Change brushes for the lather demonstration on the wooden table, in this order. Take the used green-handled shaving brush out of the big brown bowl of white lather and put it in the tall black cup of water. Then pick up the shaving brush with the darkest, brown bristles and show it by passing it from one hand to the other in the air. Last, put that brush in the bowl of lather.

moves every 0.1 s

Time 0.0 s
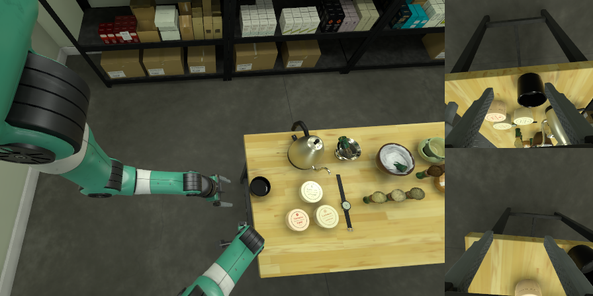C569 R514714248500600500493500600080e483610218 L504713290548588503493500600080e425623284 E586569

hold
E494500
E477500
E451500
E420500
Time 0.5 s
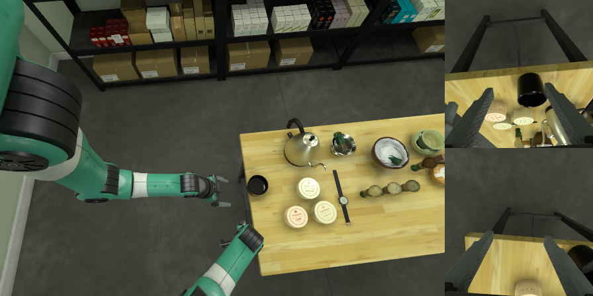C569 R513722249500600500490500599080e483618218 L502721290548588505490500599080e423631283 E582569

E391500
E365500
E344500
E328500
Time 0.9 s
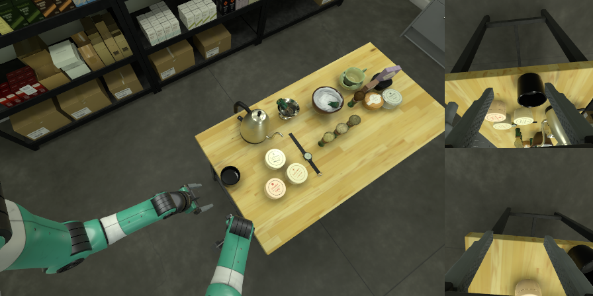C569 R512719250500600500447500585080e499614209 L484718282541588525447500585080e417628240 E554569

E320500
E318500
E324500
E336500
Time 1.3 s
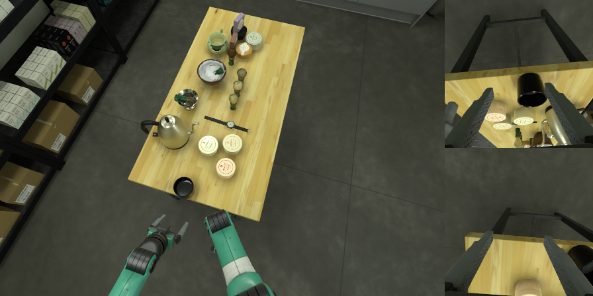C569 R497720254500600500405500530080e514616214 L455719260514588546404500530080e431629184 E512569

E354500
E378500
E407500
E439500
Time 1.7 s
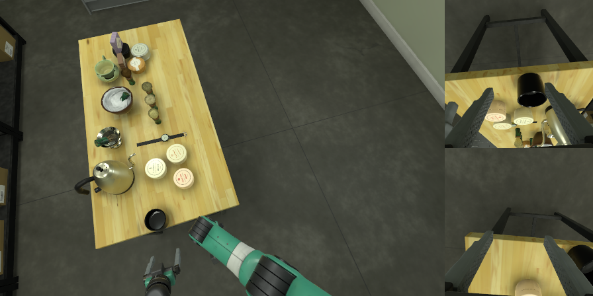C568 R491716254500600500405500470080e528611230 L453715234485588546405500470080e477624158 E481569

hold
hold
hold
hold
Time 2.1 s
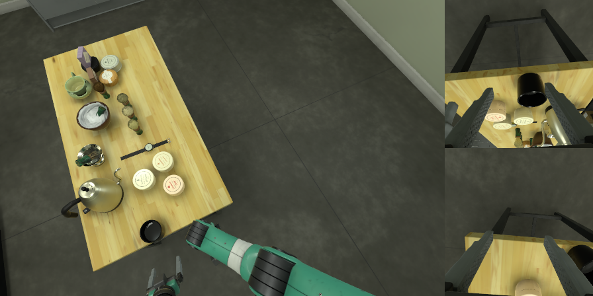C569 R483720249500600500410500457080e523616231 L448719224479588544410500457080e482629153 E474569

hold
hold
R499499503501500501469 L498499502500500501478
R494497519505497503500 L490493509503501505500
R487493539511494506500 L481485519505503509500
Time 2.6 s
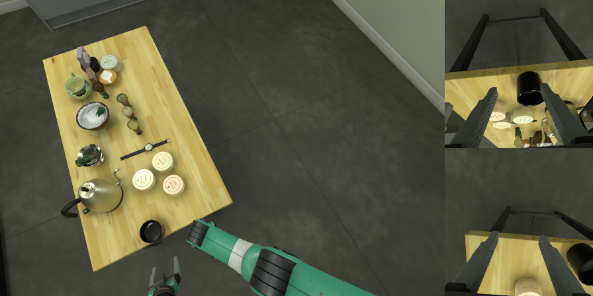C569 R483720251498600502410500456056e523616231 L447719225478587545410499457060e482629153 E474569

R480487561517490510500 L470475529508505515500
R475481576522488512500 L463467537510506519500
R475475585525486512500 L459460541512507522500
R476469590528485511500 L458454543513508524500
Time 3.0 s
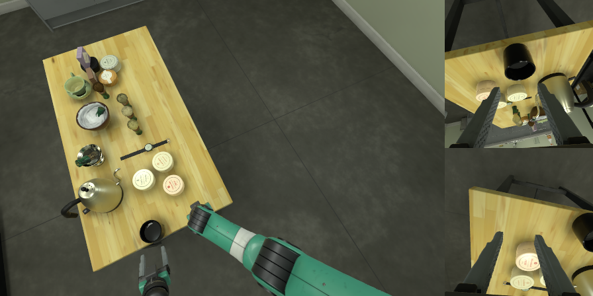C569 R476714273486596522417500445049e525616235 L436709236465576555409486462058e482630155 E474569

R479463591530484510500 L459449543513508525500
R482458590531484509500 L462446542513508526500
R485453588532484507500 L465443541512509526500
R488448586533484505500 L468440540512509527500
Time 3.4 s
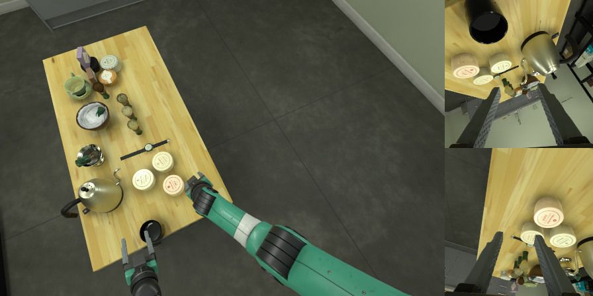C569 R470702301471583547426513433049e527615240 L425693249453557568412466467058e480630158 E474569

R491443583534483503500 L471437539512509527500
R495439580535483501500 L474435537512509527500
R500435577536482499500 L478433535511510528500
R503431573537482497500 L481430534511510529500
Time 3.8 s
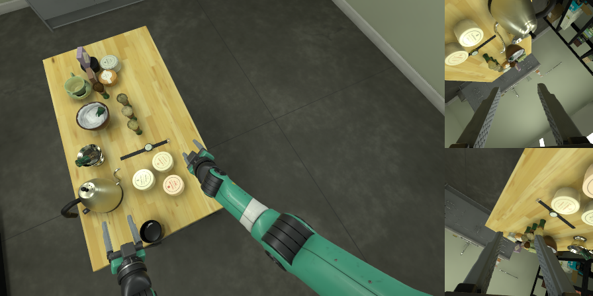C569 R469684325460562567439537430049e530614245 L417673261448533578421446470058e479631162 E474569

R507428569539482494500 L486429532510510530500
R511425564540482491500 L490427531510511531500
R515422560542481488500 L495426529510511532500
R519420554544481484500 L500426528510512533500
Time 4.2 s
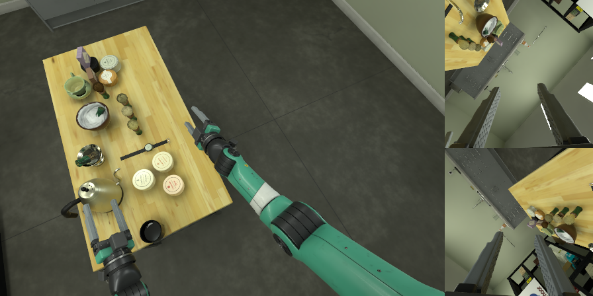C569 R471665343451539578454565439049e535614251 L415654269449511585436428472058e477631166 E474569

R523420547546481480500 L506425527509512534500
R526424539546481477500 L512426525508513536500
R529431530546481473500 L518428523507513538500
R531440522544481470500 L523430521506514540500
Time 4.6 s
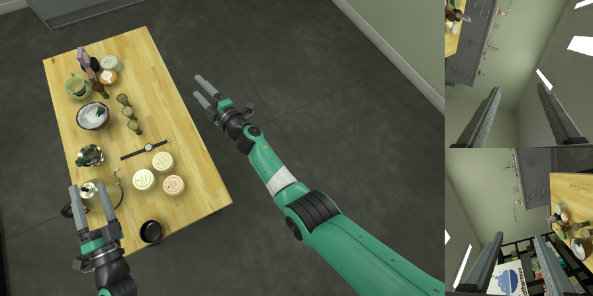C569 R479639358439510578487597477049e542613256 L418629278464484592467410471058e474631170 E474569

R534451515543482467500 L528436520504514541500
R537462510541482465500 L532443518503514542500
R542474506539483462500 L534453516500514542500
R546486503536483460500 L535461514499514543500
